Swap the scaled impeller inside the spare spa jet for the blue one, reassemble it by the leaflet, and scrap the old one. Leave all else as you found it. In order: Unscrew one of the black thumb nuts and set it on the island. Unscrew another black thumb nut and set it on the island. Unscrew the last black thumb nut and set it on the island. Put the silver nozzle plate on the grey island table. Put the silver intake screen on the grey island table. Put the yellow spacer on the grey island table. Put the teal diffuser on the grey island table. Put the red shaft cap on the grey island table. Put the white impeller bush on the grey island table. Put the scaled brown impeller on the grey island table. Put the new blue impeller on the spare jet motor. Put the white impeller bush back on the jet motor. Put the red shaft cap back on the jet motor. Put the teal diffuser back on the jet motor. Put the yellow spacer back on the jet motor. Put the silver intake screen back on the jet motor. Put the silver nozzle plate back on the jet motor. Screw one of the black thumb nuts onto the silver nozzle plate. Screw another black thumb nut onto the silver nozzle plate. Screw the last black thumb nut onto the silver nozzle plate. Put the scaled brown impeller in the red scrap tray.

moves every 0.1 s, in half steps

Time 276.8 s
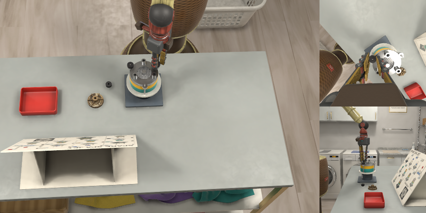C564 R515843462500600500444500417022e524704541

R497498503501620498500
R497498503501618498500
R497498503501618498500
R497498503501620498500
R497498503501620498500
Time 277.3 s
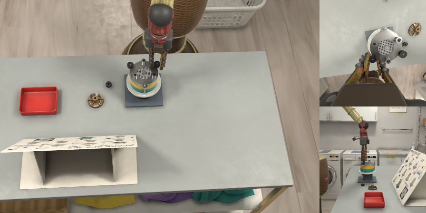C564 R515843462500600500401500515022e524704541

R497498503500618500500
R499498502500618500500
R499498502500618500500
R499498502500618500500
R499498502500620500500
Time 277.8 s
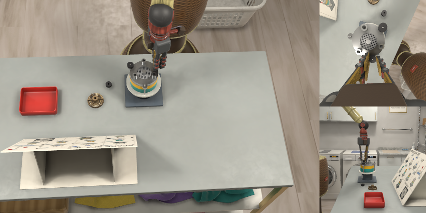C564 R515844462500600500470500595022e524704541

R499498502500620500500
R499498502500618500500
R499498502500618500500
R497498500500618500500
R497498500500618500500
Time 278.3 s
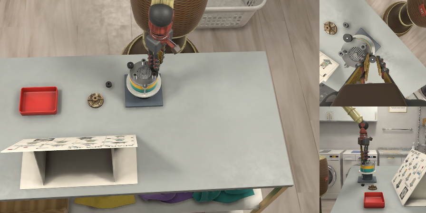C564 R515844462500600500573500569022e524704541

R497498500500620500500
R496498502500612500500
R496498502500568500500
R496498502500524500500
hold
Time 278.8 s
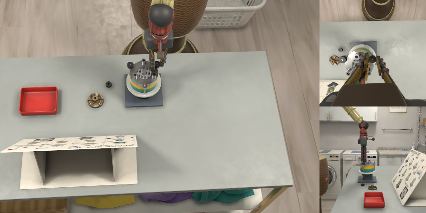C564 R515844462500600500599500511022e524704541

hold
hold
R497496503500500500500
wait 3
R497496503500500500500
hold
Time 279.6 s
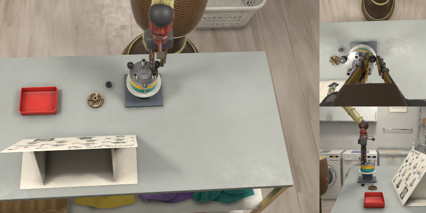C564 R515844462500600500600500509022e524704541

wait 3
R497496503500498500510
R496498502500496500500
hold
R496498502500488500500
R496498502500446500500
